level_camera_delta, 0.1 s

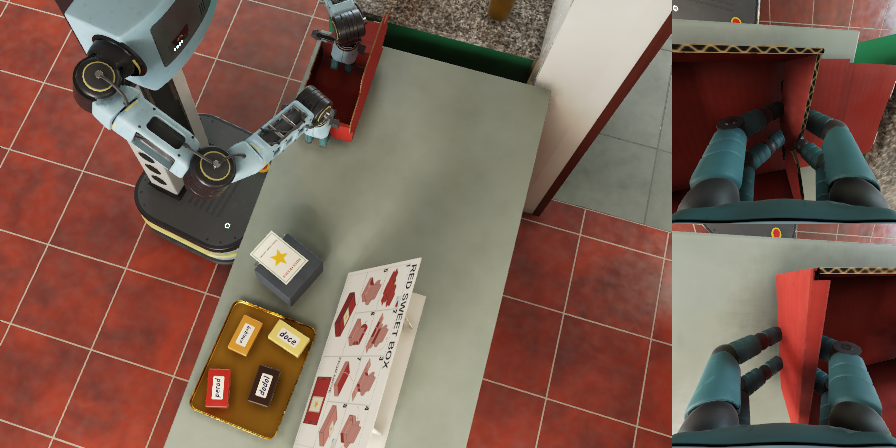R -38 1657 871, 7 97 22, 29 -23 93, 4, tips 19 -8 127, 19 12 129, -19 13 129, -19 -7 126. L 21 1666 1084, -3 98 21, 30 -19 93, 0, tips 18 6 131, 19 -6 130, -19 -4 129, -19 9 131. Base. Camera 1685, 0 94 35, 100 0 0

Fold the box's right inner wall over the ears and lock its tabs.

R500501501487500504504t500497500i500503500m500503500r500497500 L499503501501500501500t501475484i500532478m500527482r500465474 B500500500
